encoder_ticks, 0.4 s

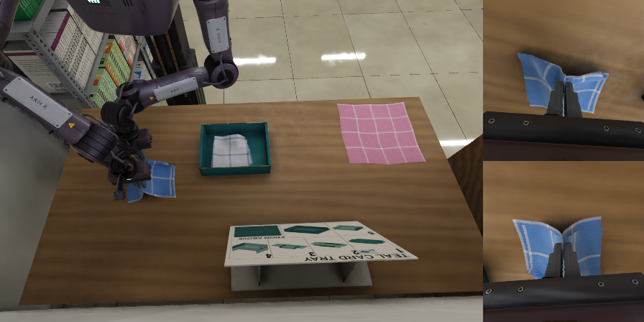R joints 75 2 -113 68 -64 -4 -38, 447 16 77, -4 -1 -100, 28 -96 0, 3. L joints 7 8 -64 96 53 -90 27, 353 -8 77, 16 5 -99, -28 96 0, 3. Torso joints 878. Base. Camera 742 401 871, -46 -7 -88, -11 99 -2
2901,2066,762,2825,1316,2000,1620,3,2126,2144,1323,3145,2646,1023,2357,3,878,0,0,2048

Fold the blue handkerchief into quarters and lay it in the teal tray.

2956,2103,805,2909,1258,2009,1662,2,2221,2189,1249,3226,2658,900,2420,0,878,0,0,2048
